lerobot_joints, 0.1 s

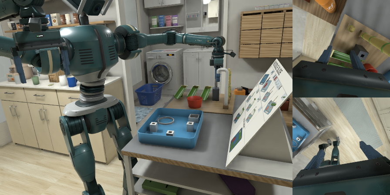R joints 135 65 -110 114 -65 102 -132, 368 -299 319, 0 0 -100, 0 -100 0, 110. L joints 92 94 -99 80 -89 84 -156, 327 635 111, -1 1 -100, 62 -78 -1, 56. Torso joints 463. Base. Camera 1027 -459 423, -75 59 -31, 64 77 -8
{"right_j1.pos": 134.9, "right_j2.pos": 65.3, "right_j3.pos": -110.3, "right_j4.pos": 113.8, "right_j5.pos": -65.0, "right_j6.pos": 101.9, "right_j7.pos": -132.2, "right_grip.pos": 100, "left_j1.pos": 91.7, "left_j2.pos": 94.4, "left_j3.pos": -98.6, "left_j4.pos": 80.0, "left_j5.pos": -89.4, "left_j6.pos": 83.7, "left_j7.pos": -155.9, "left_grip.pos": 51, "t1.pos": 462.8, "forward.pos": 0.0, "left.pos": 0.0, "turn_left.pos": 0.0}

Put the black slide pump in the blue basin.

{"right_j1.pos": 135.0, "right_j2.pos": 65.4, "right_j3.pos": -110.3, "right_j4.pos": 113.8, "right_j5.pos": -65.0, "right_j6.pos": 101.9, "right_j7.pos": -132.2, "right_grip.pos": 100, "left_j1.pos": 91.5, "left_j2.pos": 97.4, "left_j3.pos": -97.5, "left_j4.pos": 87.0, "left_j5.pos": -90.4, "left_j6.pos": 84.1, "left_j7.pos": -152.3, "left_grip.pos": 51, "t1.pos": 462.8, "forward.pos": -0.1, "left.pos": 0.0, "turn_left.pos": 0.0}
